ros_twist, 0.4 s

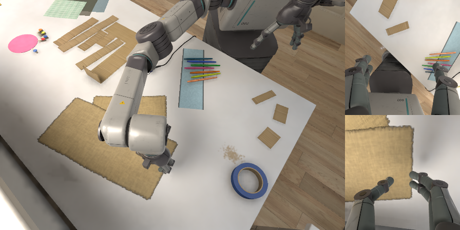R 755 -514 58, 0 0 -100, 50 87 0, 33, tips 0 -28 146, 12 22 147, -12 22 147. L 408 -71 206, 0 0 -100, 0 -100 0, 126, tips 0 75 145, 12 -74 147, -12 -74 147. Camera 909 -491 645, -48 7 -87, 9 100 3

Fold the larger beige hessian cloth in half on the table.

right_twist: {linear: {x: -0.002, y: -0.004, z: -0.036}, angular: {x: 0.00, y: 0.00, z: 0.00}}
right_gripper: {position: 0.018}
right_thumb: {thumb_x: 0.000, thumb_y: 0.017, thumb_z: -0.004}
right_index: {index_x: 0.000, index_y: -0.008, index_z: -0.001}
right_middle: {middle_x: 0.000, middle_y: -0.008, middle_z: -0.001}
left_twist: {linear: {x: 0.000, y: 0.000, z: 0.000}, angular: {x: 0.00, y: 0.00, z: 0.00}}
left_gripper: {position: 0.126}
left_thumb: {thumb_x: 0.000, thumb_y: 0.000, thumb_z: 0.000}
left_index: {index_x: 0.000, index_y: 0.000, index_z: 0.000}
left_middle: {middle_x: 0.000, middle_y: 0.000, middle_z: 0.000}
